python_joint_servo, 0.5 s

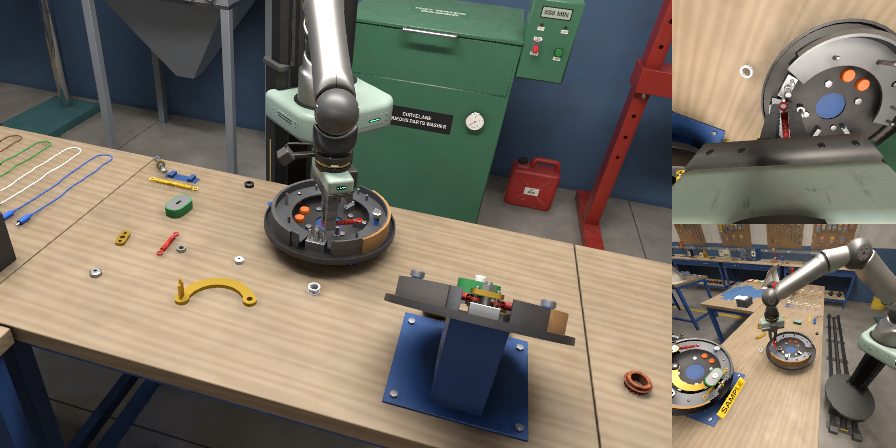R joints 42 48 13 74 -12 59 82, 566 -350 910, 0 0 -100, -95 32 0, 12. Torso joints 511. Base. Camera 1275 -892 1507, -65 51 -56, 58 81 7
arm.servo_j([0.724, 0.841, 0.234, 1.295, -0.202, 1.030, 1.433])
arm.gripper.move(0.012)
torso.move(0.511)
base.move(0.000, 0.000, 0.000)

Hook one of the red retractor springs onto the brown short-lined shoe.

arm.servo_j([0.725, 0.854, 0.232, 1.299, -0.205, 1.015, 1.423])
arm.gripper.move(0.000)
